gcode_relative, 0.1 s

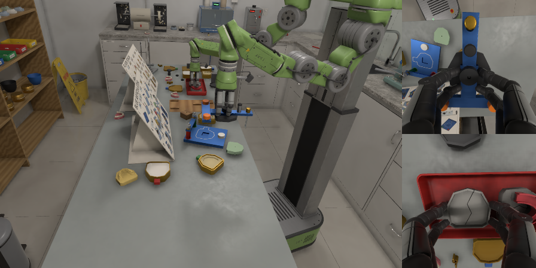R 396 -678 26, 0 0 -100, 28 96 0, 76, tips 18 -47 147, 18 45 147, -18 45 147, -18 -47 147. L 609 183 282, 0 0 -100, 35 94 0, 25, tips 18 20 145, 18 -21 145, -18 -21 145, -18 20 145. Base. Camera 1002 921 710, -33 -77 -54, -93 36 5

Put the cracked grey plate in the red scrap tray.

T1 G91 G1 X-0.3 Y0.1 Z0.3 A0.0 B0.0 C0.0 S60.8
T1 M100 (thumb) -0.4 -6.7 0.8
T1 M100 (index) -1.0 14.9 2.0
T1 M100 (middle) -1.0 15.0 2.0
T1 M100 (ring) -1.0 -17.0 2.0
T2 G91 G1 X0.0 Y0.0 Z0.0 A0.0 B0.0 C0.0 S10.8
